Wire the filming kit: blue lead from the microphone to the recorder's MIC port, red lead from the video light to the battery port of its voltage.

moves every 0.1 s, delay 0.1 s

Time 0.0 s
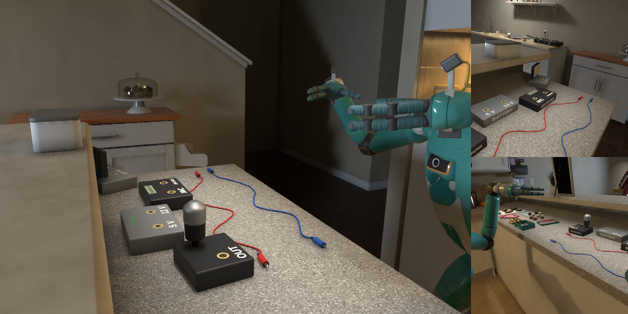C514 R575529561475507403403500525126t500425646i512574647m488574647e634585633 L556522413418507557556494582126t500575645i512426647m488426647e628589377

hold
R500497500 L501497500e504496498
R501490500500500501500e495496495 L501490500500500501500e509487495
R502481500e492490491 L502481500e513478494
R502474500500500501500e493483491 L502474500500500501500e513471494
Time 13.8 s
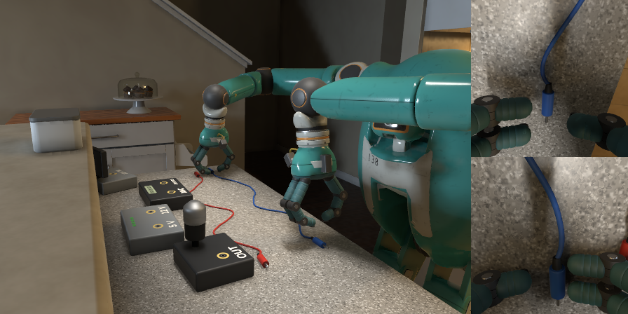C514 R480585536493599514410500457026t500478630i512521630m488521631e523521591 L536576419507599486590500544026t500522629i512479630m488479630e588516377

R500503500
R500500500i500500501
hold
hold
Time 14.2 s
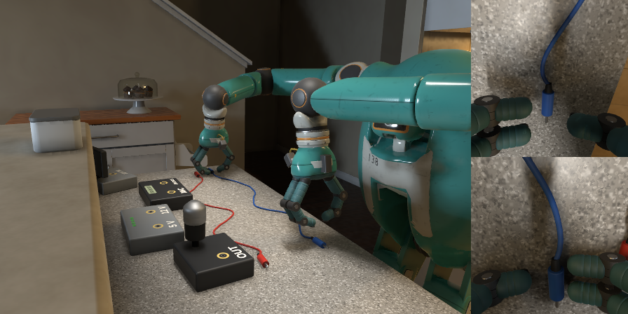C514 R480586536493599514410500457026t500478630i512521630m488521631e523521591 L536576419507599486590500544026t500522629i512479630m488479630e588516377

hold
Ri500500501
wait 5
L500501499
L500502498
L501504497
L501504496
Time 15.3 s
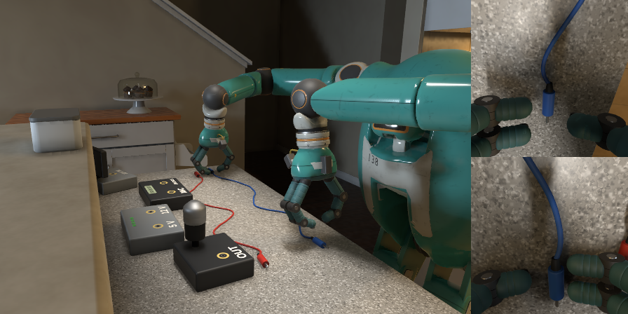C514 R480586536493599514410500457026t500478630i512521631m488521631e523521591 L536577418507599486590500544026t500522629i512479630m488479630e588516377

L500505498500501500500
L500505499
R500501500 L500506500
L500506500
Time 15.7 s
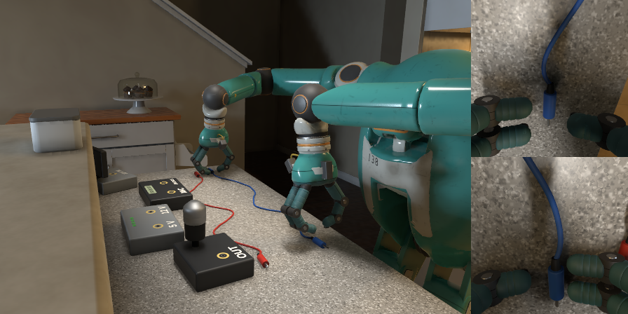C514 R480586536493599514410500457026t500478630i512521631m488521631e523521591 L536579417507599486590500543026t500522629i512479630m488479630e589517376

L500506500
L500505500
L500505500
L500506500
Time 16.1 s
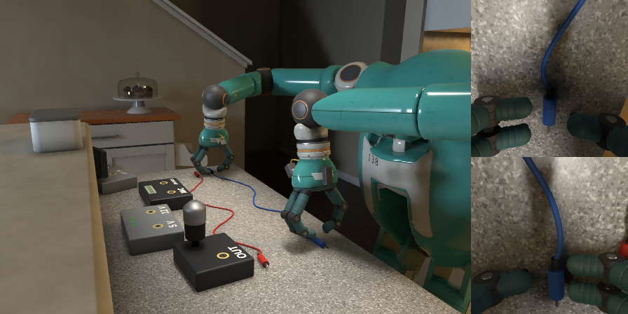C514 R480586536493599514410500457026t500478630i512521631m488521631e523521591 L537581417507599486590500543026t500522629i512479630m488479630e589518376

Ri500501501 L500506500
L500506500
L500506500
L500505500
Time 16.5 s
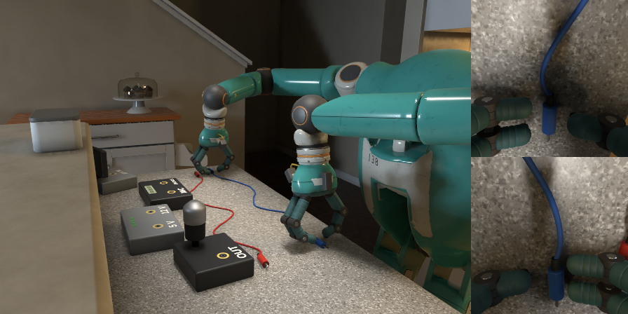C514 R480586536493599514410500457026t500478630i512521631m488521631e523521591 L537584417507599486590500543026t500522629i512479630m488479630e588520376

L500504500
L500503500
L500503500
L500503500
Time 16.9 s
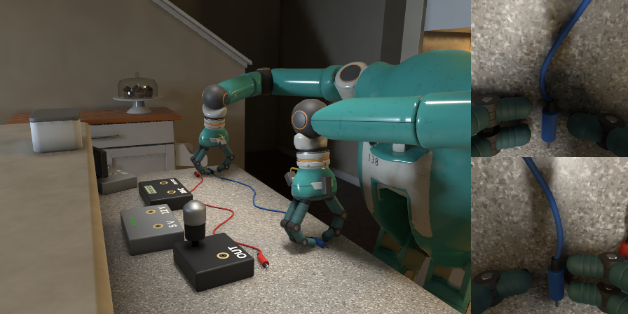C514 R480586536493599514410500457026t500478630i512521631m488521631e523521591 L537586417507599486590500543026t500522629i512479630m488479630e588521376

L500503500
L500504500i500499501
R500500500 L500500500i500499502
hold
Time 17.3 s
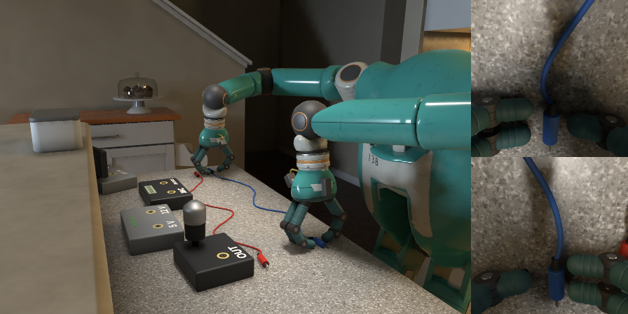C514 R480586536493599514410500457026t500478630i512521631m488521631e523521591 L536586417506599486590500544025t500522629i512480629m488479630e589521376

hold
Li500498502
hold
Li500498502
hold
Li500498502
hold
Li500498502
Li500497502
L500502500i500497502
Li500497503
Rt500505500i500495500m500495500 Lt500495500i500504501m500505500
hold
Rt500505500i500495500m500495500 Li500505500
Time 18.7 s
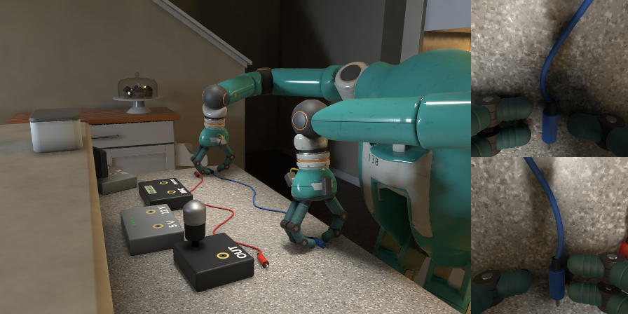C514 R480585536493599514410500457025t500478630i512521631m488520631e523521591 L536586417506599486590500543024t500521629i512480630m488479630e589521376

Rt500503500i500495500m500495500 Lt500497500i500505500m500505500
Rt500503500i500495500m500495500 L501501501m500504500
Ri500495500m500500499 Lt500498500i500504501m500505500
Rt500503500i500495500m500501500 Lt500497500i500504501m500505500
